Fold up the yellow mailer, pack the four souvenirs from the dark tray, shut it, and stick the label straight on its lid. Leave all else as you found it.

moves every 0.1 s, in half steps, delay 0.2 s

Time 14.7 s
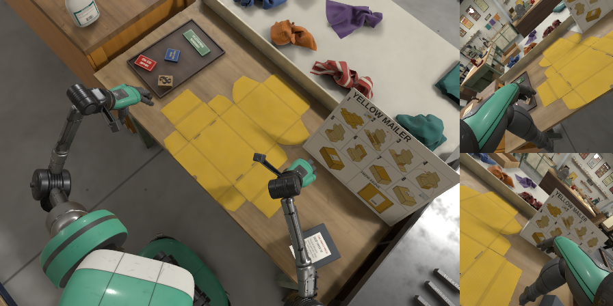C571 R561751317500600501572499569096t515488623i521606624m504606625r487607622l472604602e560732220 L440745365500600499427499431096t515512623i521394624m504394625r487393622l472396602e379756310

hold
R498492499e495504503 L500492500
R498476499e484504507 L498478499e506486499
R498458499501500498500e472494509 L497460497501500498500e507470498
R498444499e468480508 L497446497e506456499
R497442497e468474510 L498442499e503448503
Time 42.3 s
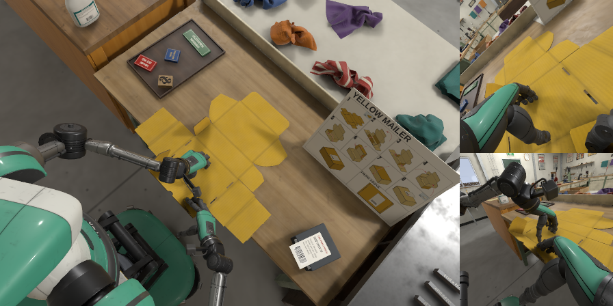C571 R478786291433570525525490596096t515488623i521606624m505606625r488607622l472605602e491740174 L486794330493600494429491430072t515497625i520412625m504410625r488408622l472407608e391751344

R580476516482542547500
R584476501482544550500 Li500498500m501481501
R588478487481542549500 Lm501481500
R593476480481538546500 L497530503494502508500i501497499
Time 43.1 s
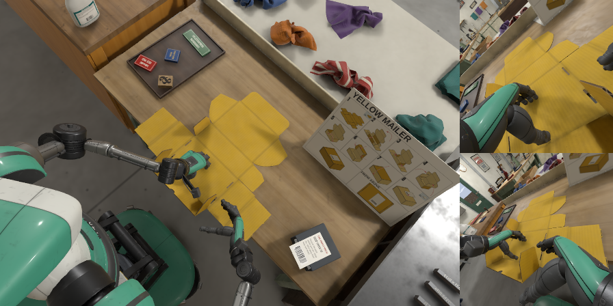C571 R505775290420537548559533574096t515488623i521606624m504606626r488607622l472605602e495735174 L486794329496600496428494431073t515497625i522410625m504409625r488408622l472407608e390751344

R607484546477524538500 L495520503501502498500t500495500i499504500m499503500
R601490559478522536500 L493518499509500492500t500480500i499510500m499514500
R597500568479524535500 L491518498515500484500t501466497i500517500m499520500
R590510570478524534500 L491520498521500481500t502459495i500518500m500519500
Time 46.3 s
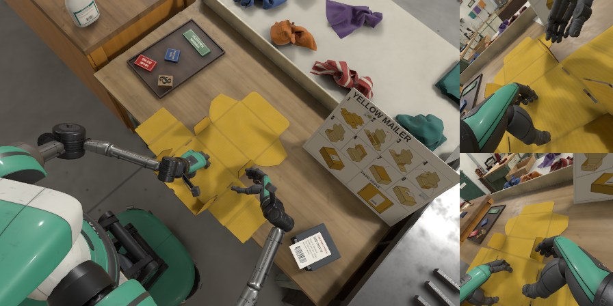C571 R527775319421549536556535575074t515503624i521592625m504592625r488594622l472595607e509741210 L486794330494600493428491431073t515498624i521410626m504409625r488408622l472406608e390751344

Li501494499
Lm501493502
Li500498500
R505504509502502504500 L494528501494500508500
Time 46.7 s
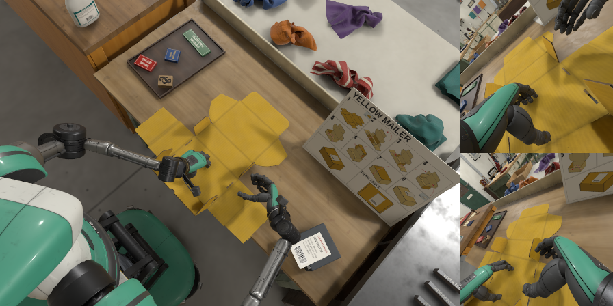C571 R530773315419543540556536575072t515504624i521591625m504591625r488591622l473593608e509742207 L486794330494600494428491431075t515498624i522405625m504410625r488408622l472406608e390751344

R519508544510516516500 L493530499497500503500i499501500m500492503
R534514582519532531500e485526563 L493532499502500501500i499502500m500491503
R541518605525540539500e479532583 L491534498504500498500i499503500
R536518604525536539500 L493534499503500497500i500503501
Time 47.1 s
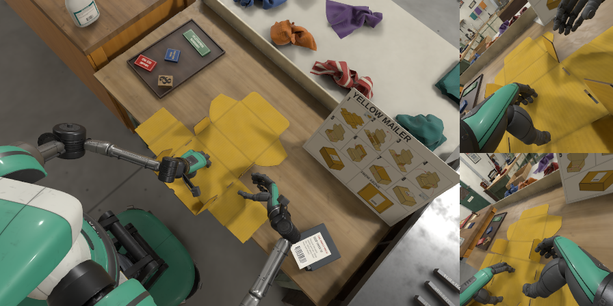C571 R531774318419538544557536573072t515504624i521591625m504591625r488591622l473593608e508743209 L486794330495600495428493431076t515498624i522404625m504410624r488408622l472406608e389751344

R506520585526512531500 L493532499i500503501m500490503
R475518565529486521500 L494530501495500506500i500502500m500489503
R456518547528476513500
R464512522516482505500 Lm500488502
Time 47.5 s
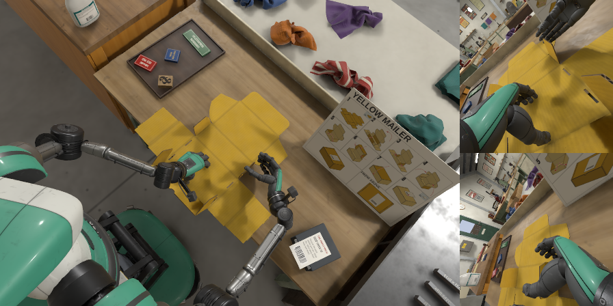C571 R536776338423508564561539569072t515504624i521591625m504591625r488591622l473593608e503748228 L486795330501600501428501431074t515498624i521407626m504411625r488408622l472406608e387752343

R474506497504490498500
R483498483503494493500 Lm501487502
R481490479507490488500l499498501
R478488477510488485500 Lm501486502
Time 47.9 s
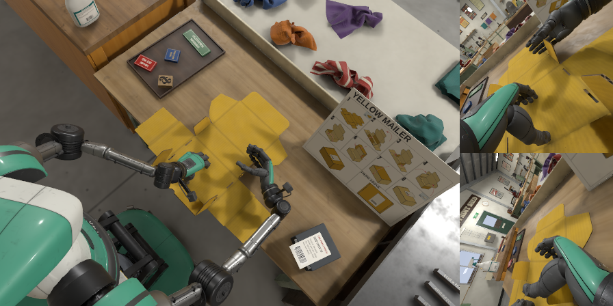C571 R528777342416497554550532580072t515504624i521591625m504591625r488591622l473594607e500747240 L486795330501600501428501431073t515498624i521409625m504411625r488408622l472406608e388752343

R475482474512486482500l497495502
R472482472512484479500l496494503 Lt500499500
R470480468512482476500 Lm500484501
R465482464510484478500
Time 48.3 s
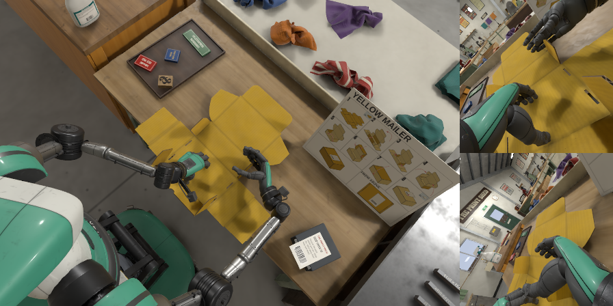C571 R524774338412503547546519587072t515504624i521591625m504591625r488591622l474596606e500749235 L486795330501600501428501431074t515499624i521409625m504411625r488408622l472406608e387752343

R459484462508488481500l498494502 Lm500484501
R455488461506496487500l498493503 L495530503m500483501
R452492458502502494500l497493503e479520418 Lt501502501i500497500m500480501r500497500l500498499
R449500456502506501500l497495502 Lt501505500i500496500m500478500r500495500l500497499
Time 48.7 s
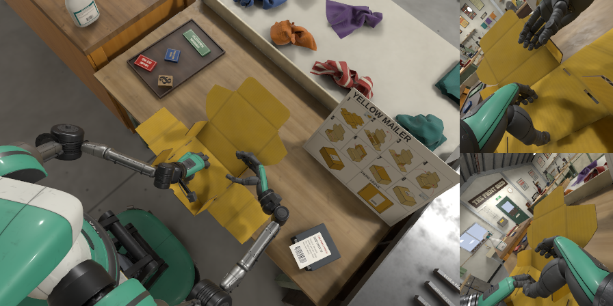C571 R518769330409515538538503592072t515504624i521591625m504591625r488591622l473594607e499752227 L486795329501600501428501431074t514498624i521409625m504410625r488408622l472406608e387752343

R450510457502508510500l497494502 Lt501506500m500477500r500496500l500497499
R461520466504510514500 Lt501507499m500478499
R475522477504510514500 Lt501506499m500480499
R488520490l495499500
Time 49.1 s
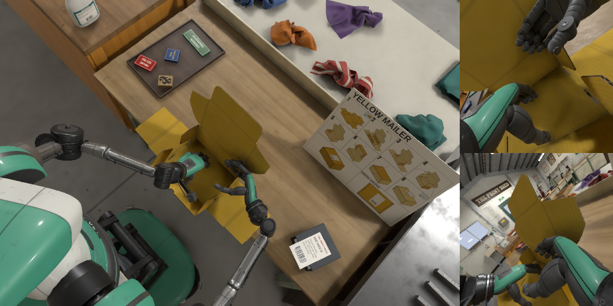C571 R508767322410517541541497591072t515504624i521591625m504591625r488591622l474589609e494756211 L486795329501600501428501431079t515499625i521405625m504406625r488404622l472404606e387752343

R498516499498504509500m500501500l495500500 Lt501504500m500487500
Rl494502500 Lt501504500m500493501
R503514503l494504499 Lt500498501i500500501
R503514503496500505500m499502500l493505499 L496524502t500487501i500504501m500509501
